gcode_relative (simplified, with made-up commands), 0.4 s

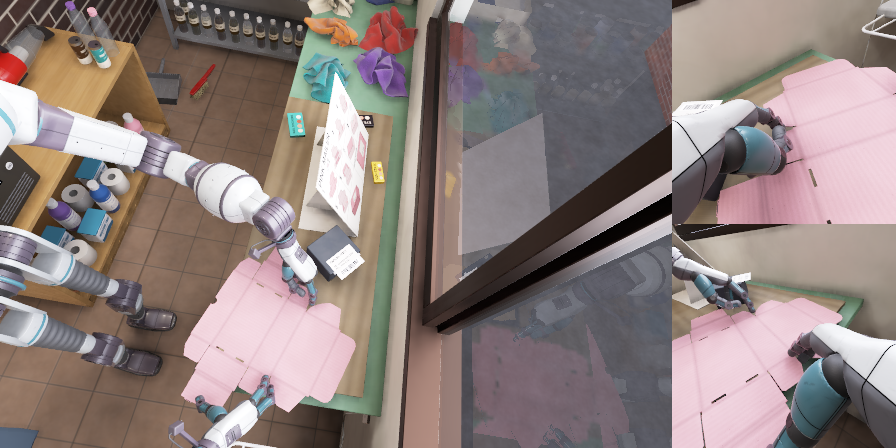R 583 -165 857, -32 53 -78, 91 40 -10, 119, tips 22 -24 146, 30 140 147, 6 141 148. L 671 134 851, -19 -24 -95, -96 25 13, 0, tips 44 -96 117, 39 -135 149, 7 -50 80. Base. Camera 734 -185 1949, 3 44 -90, 98 14 11

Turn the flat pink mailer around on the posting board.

T1 G91 G1 X0.1 Y7.4 Z1.7
T2 G91 G1 X-24.0 Y13.3 Z-0.6
T2 M100 (index) 0.8 0.6 1.0
